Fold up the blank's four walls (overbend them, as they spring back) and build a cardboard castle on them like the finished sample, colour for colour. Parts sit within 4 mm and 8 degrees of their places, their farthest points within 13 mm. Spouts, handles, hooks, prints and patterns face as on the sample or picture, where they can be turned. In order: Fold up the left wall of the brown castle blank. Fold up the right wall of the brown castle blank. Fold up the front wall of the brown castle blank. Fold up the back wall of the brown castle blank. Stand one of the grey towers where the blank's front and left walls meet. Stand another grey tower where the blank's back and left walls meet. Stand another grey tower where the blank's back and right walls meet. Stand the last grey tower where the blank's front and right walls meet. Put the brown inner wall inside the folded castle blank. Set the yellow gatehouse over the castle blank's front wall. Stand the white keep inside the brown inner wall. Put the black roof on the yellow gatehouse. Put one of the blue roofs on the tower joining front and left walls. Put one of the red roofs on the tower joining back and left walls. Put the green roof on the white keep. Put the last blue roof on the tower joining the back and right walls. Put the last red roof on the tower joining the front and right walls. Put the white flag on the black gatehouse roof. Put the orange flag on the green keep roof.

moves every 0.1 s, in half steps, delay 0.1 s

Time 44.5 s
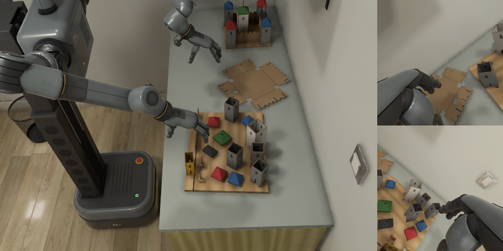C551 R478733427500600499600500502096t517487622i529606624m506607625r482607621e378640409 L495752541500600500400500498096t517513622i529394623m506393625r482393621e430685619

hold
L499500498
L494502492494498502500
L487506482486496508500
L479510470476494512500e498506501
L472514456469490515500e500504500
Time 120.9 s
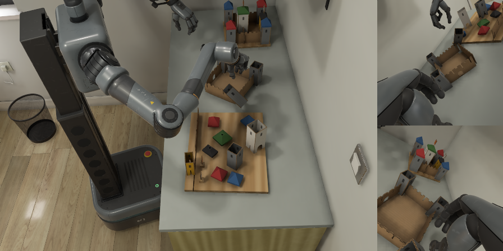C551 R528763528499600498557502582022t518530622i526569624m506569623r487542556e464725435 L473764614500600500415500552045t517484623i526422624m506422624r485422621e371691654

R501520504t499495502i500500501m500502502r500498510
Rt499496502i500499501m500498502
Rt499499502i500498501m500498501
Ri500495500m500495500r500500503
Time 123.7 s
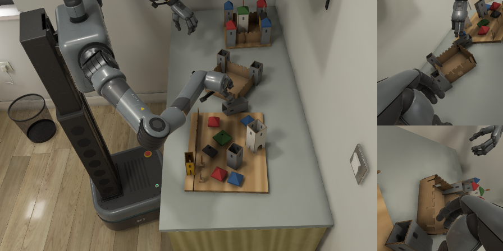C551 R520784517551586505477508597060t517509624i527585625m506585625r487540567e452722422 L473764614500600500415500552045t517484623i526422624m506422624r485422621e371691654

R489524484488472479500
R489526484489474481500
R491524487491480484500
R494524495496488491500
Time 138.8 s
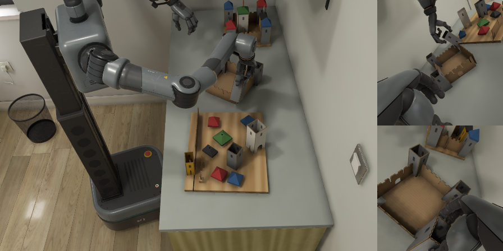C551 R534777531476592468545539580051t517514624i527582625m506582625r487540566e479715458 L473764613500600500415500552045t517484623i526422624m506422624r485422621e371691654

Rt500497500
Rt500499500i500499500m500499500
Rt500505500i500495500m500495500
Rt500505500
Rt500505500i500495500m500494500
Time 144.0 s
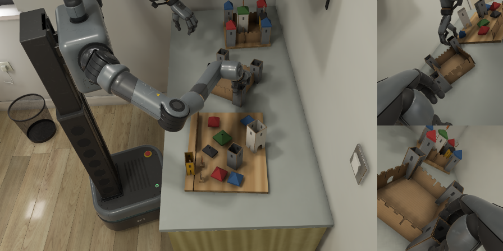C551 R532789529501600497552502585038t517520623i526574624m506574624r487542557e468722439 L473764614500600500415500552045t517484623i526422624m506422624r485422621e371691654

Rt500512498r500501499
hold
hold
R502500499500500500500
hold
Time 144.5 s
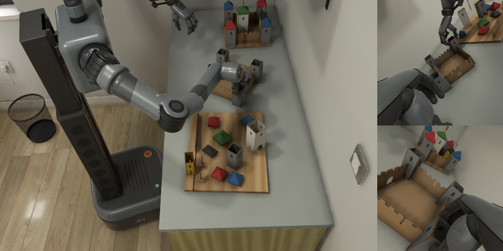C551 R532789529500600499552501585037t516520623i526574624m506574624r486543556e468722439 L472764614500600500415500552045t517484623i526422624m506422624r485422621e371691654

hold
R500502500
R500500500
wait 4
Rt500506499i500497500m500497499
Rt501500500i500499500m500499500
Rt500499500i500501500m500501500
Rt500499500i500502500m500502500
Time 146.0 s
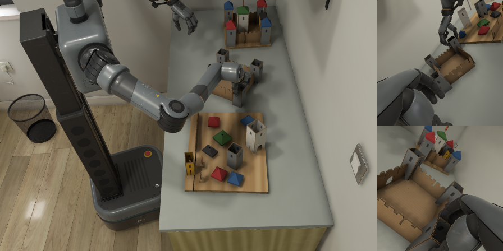C551 R533789529500600499552501585046t516516623i526578625m506578625r486543556e468722439 L473764613500600500415500552045t517484623i526422624m506422624r485422621e371691654

Rt501495500r500498508
Rt501499500
Rr500500504
hold
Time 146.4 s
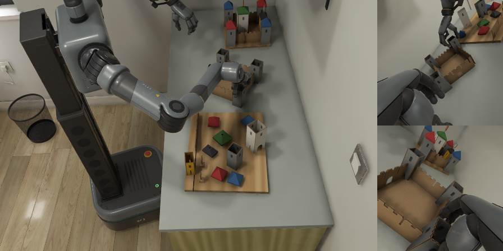C551 R533789529500600499552501585057t517510623i527583624m506583625r487540564e468722439 L473764614500600500415500552045t517484623i526422624m506422624r485422621e371691654

R500496500t500499500i500502500m500502500r500500502
R499488498
R498470497
R498446494498498501500
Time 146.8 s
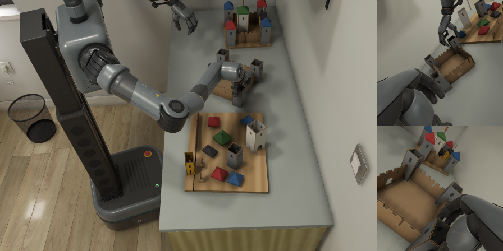C551 R532787529500600499552501585059t517509623i527585624m506585625r487540567e468722439 L473764614500600500415500552045t517484623i526422624m506422624r485422621e371691654

R497428482498492501500t500497500i500502500m500502500
R494418467500482500500
R492428450501474502500
R491448435500468503500
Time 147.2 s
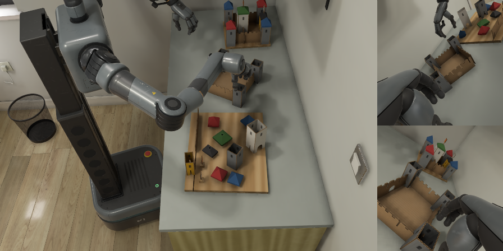C551 R531770522500600499542501591063t517507623i527587625m506587625r487540567e466711432 L473764614500600500415500552045t517484623i526422624m506422624r485422621e371691654

R491470428498464501500
R492486425500462500500
R489496425501460502500
R489500425501460502500
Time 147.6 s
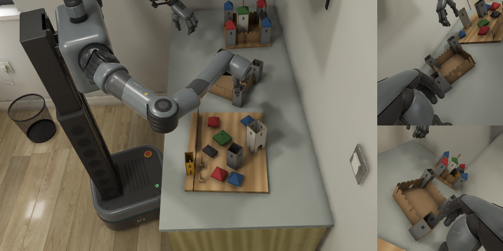C551 R529766509500600499520501598064t517506623i527587625m506587625r487540567e462707427 L473764613500600500415500552045t517484623i526422624m506422624r485422621e371691654

R489504425498462501500
R491506424498462501500
R491506424500462503500
R492504425501462502500e493496493
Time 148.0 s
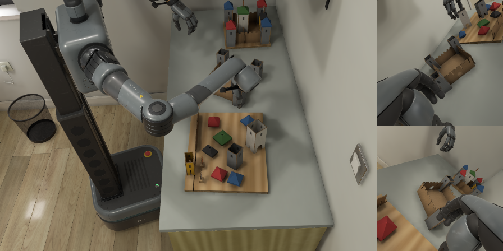C551 R527766493500600499491501600064t517506623i527587625m506587625r487540567e459706423 L473764613500600500415500552045t517484623i526422624m506422624r485422621e371691654

R492506425498462501500e498490497
R491504424498460501500e499494498
R489504425498460501500
R489506425498462501500
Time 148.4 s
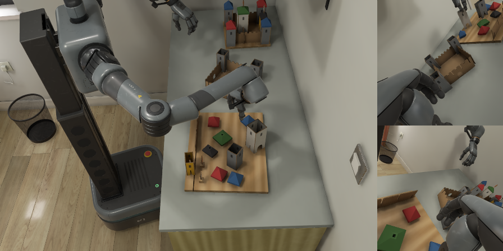C551 R524767475500600500460500591064t517506623i527587624m506587625r487540567e457705422 L473764614500600500415500552045t517484623i526422624m506422624r485422621e371691654

R489506425498462501500
R490506426498462501500
R490504426498462501500
R490504426498462501500
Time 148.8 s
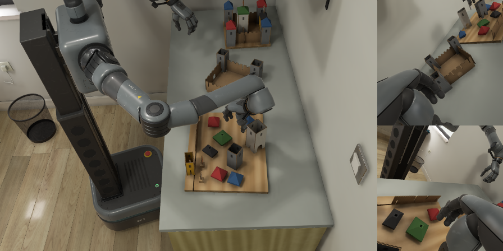C551 R521768459500600500436500576064t517506623i527587624m506587625r487540567e457705422 L473764613500600500415500552045t517484623i526422624m506422624r485422621e371691654

R491506428500464500500
R491508431500466500500
R492510447498472501500
R497516471498484501500
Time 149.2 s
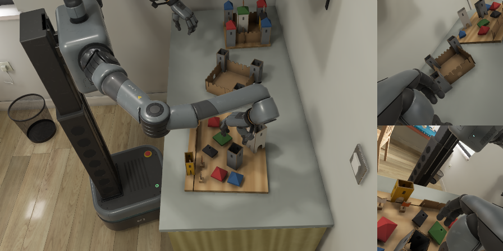C551 R519769445500600500419500558064t517506623i527587625m506587625r487540567e457706422 L473764613500600500415500552045t517484623i526422624m506422624r485422621e371691654

R498514490498494501500
R498508497
hold
R500500500
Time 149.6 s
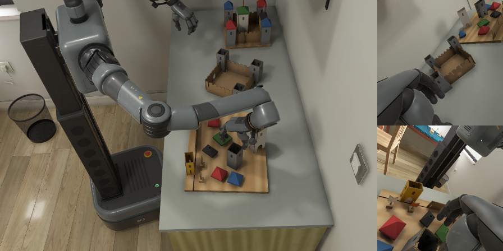C551 R519771444499600500417499556064t517506623i527587625m506587625r487540567e458707422 L473764614500600500415500552045t517484623i526422624m506422624r485422621e371691654

hold
R503504500500502500500
R503510500500504500500
R504522499500506500500t500503500i500498500m500499500
R506532501499508498500t500508500i500496500m500497500r500500499
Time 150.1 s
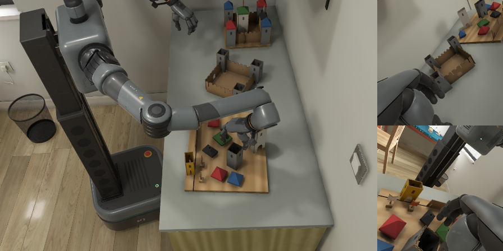C551 R520773444499600500418500558064t517507623i527587625m506587625r487540567e458707423 L473764614500600500415500552045t517484623i526422624m506422624r485422621e371691654

R504538502499506498500t500503500i500498500m500499500r500500499
R502538499t500499500m500499500r500500501e505510507
R500534500500502500500t500499500i500499500r500500501
R501524502t500505500i500497500m500498500r500500499
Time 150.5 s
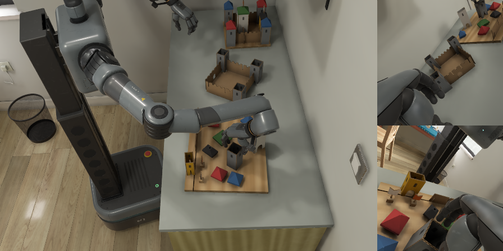C551 R520781444500600499420500561058t517510623i527584624m506585625r487540567e459710424 L473764613500600500415500552045t517484623i526422624m506422624r485422621e371691654

R500514500t500502500r500500499
R500506500t500503500
Rt500507500i500496500m500496500r500500499
Rt500499500i500499500m500498500r500500501
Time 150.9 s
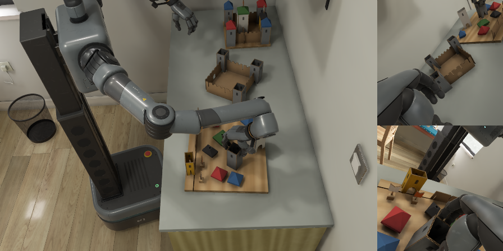C551 R520783444500600499421500561052t517513623i527581624m506583625r487540566e459712425 L473764613500600500415500552045t517484623i526422624m506422624r485422621e371691654

Rt500498500
Rt500503500i500495500m500496500
Rt500504500m500495500
Rt500505500m500495500
Rt500499500i500501500m500495500
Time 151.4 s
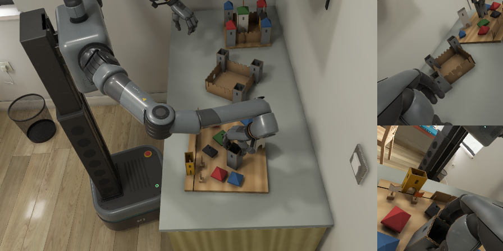C551 R520783444500600499421500561044t517516624i526577625m506578625r487540567e459712425 L473764613500600500415500552045t517484623i526422624m506422624r485422621e371691654

Rt501500500i500499500m500499500
Rt500506499i500497499m500498499r500500499
Rt500512499i500495500m500497499r500500497
Rt500514498i500494499m500495498
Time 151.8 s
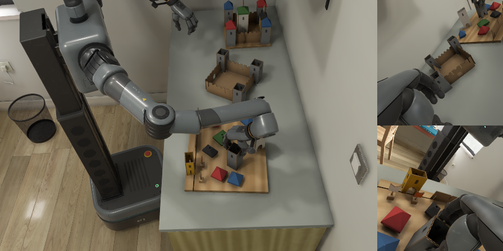C551 R520783444500600499421500561043t517516624i526576624m506576625r487540567e459712425 L473764613500600500415500552045t517484623i526422624m506422624r485422621e371691654

R500496500r500500497
R500492500t501513498i499492499m500493498r500500497
R500484500m500493499r500500497
R500474500r500500497
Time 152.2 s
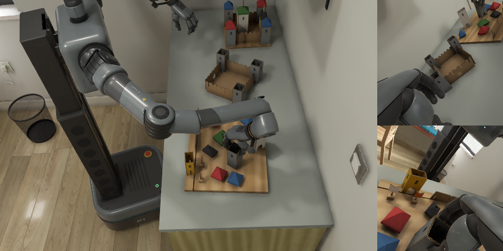C551 R520783444500600499421500561039t516519623i526575624m506575624r487540563e459711424 L473764613500600500415500552045t517484623i526422624m506422624r485422621e371691654

R500472500t502512498r500500497
R498478501
R498488501r500501498
hold
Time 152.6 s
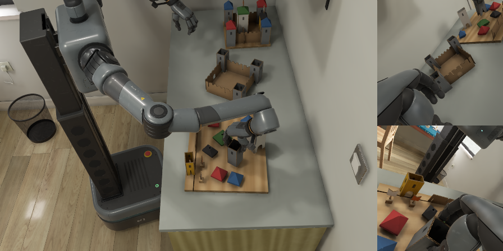C551 R520778444500600499421500561038t517519623i526574625m506574624r487540559e458709423 L473764614500600500415500552045t517484623i526422624m506422624r485422621e371691654

hold
Rt501512498r500501499
hold
R500494500
R500484500
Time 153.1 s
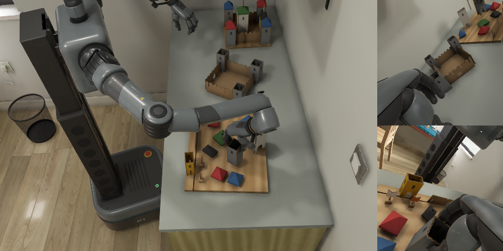C551 R520777444500600499421500561038t517519623i526574625m506574624r487542557e458709423 L473764613500600500415500552045t517484623i526422624m506422624r485422621e371691654

R497472510500504500500
R493464522500508500500
R488464545500516500500
R482476569500528503500
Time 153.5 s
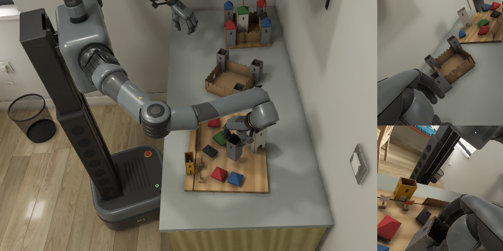C551 R519770449500600499425501566038t517519623i526574625m506574624r487542557e456706421 L473764613500600500415500552045t517484623i526422624m506422624r485422621e371691654

R479486585500534503500e485478486
R478490594501536502500e486482488
R478490594501538502500e488486489
R476492595501538502500
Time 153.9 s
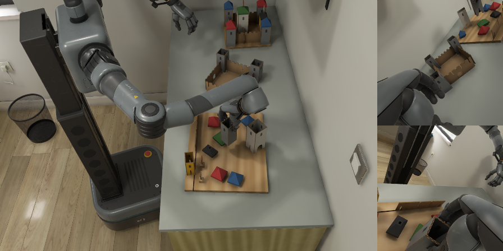C551 R515768466498600499442500581038t517519623i526574625m506574624r487542557e454703419 L473764614500600500415500552045t517484623i526422624m506422624r485422621e371691654

R476492592500538500500
R476492595500538500500
R478492594501536502500
R478492594501536502500
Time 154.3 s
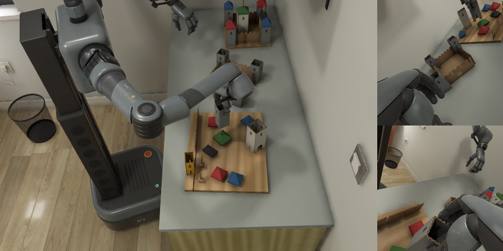C551 R511766486497600498466501594038t517519623i526574625m506574624r487542557e452701417 L473764613500600500415500552045t517484623i526422624m506422624r485422621e371691654

R479492593500538500500
R478492594500538500500
R476492595502536499500e514498510
R478492594502536499500
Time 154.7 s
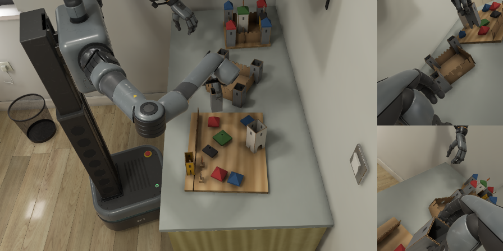C551 R506764509496600499497501600038t517519623i526574625m506574624r487542557e455701419 L473764613500600500415500552045t517484623i526422624m506422624r485422621e371691654

R479492593500538500500
R479492595500538500500
R476492595500536500500
R476492595500536500500
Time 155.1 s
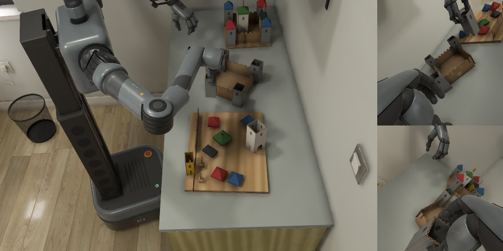C551 R501763529495600499524502597038t517519623i526574625m506574624r487542557e461705425 L473764613500600500415500552045t517484623i526422624m506422624r485422621e371691654

R478492594500538500500
R479494593500538500500
R481502581500532500500
R488518560500524500500
